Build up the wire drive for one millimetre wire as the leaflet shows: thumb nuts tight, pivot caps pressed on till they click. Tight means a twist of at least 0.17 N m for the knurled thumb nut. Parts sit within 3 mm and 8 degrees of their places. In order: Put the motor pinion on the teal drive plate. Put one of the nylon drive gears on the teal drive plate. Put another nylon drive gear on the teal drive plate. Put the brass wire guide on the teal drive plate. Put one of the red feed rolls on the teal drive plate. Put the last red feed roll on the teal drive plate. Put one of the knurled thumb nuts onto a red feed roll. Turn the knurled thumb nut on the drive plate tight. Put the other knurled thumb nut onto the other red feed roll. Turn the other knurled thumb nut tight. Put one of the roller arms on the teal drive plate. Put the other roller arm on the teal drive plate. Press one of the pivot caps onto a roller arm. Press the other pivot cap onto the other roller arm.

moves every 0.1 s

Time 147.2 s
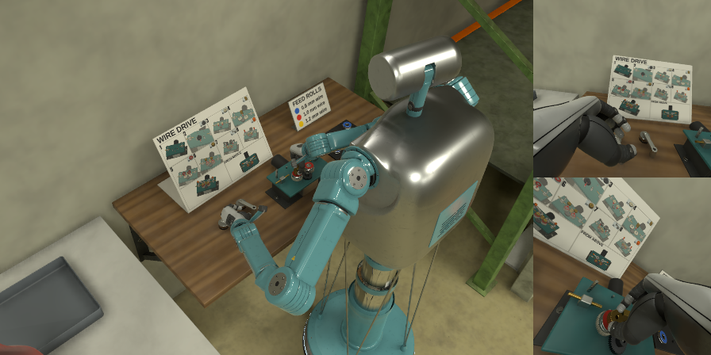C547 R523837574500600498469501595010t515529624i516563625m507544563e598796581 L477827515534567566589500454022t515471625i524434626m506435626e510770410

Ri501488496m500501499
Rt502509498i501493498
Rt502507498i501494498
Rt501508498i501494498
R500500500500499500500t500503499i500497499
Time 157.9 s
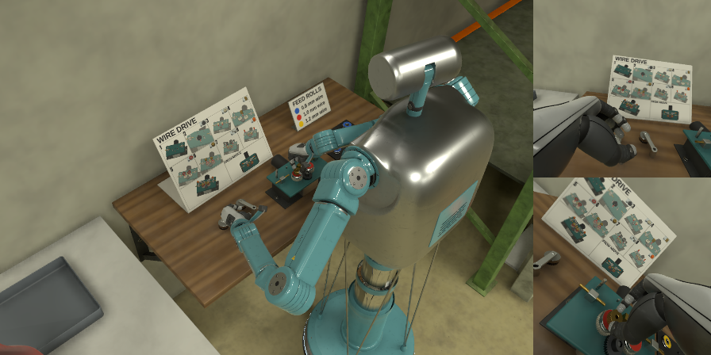C547 R524837574500600499445501584009t515530624i516564625m507544563e605796588 L477827515534567566589500454022t515471625i524434626m506435626e510770410

R500499499501552500500e465502463
R500499499501530500500
hold
hold
hold
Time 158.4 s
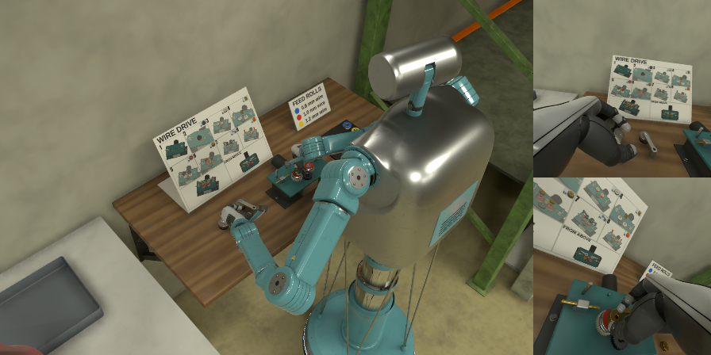C547 R524837574499600499479500598010t515530624i516564625m507545563e597797578 L477827515534567566589500454022t515471625i524434626m506435626e510770410

hold
hold
R499497500501498499500t501508498i501491498
R499495500501493499500t500501500i500498500
R499496500500477499500t500499500i500501500
R500499500500460499500t500498500i500502500e524494534
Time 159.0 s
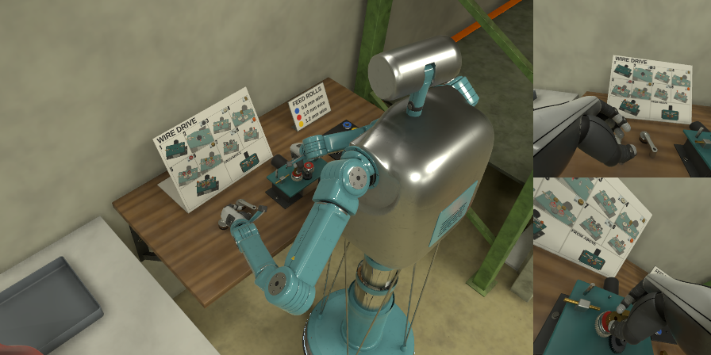C547 R523835574500600500465500594008t516531624i516563625m507545563e598796581 L477827515534567566589500454022t515471625i524434626m506435626e510770410

R501501500500450500500t500496500i500504500
R501500501499448500500i500503500
R500500500499447499500t500497500i500502500m500499503e527479541
R500500500499451500500i500502500m500499507
R500500501499469500500t500498500m499499509
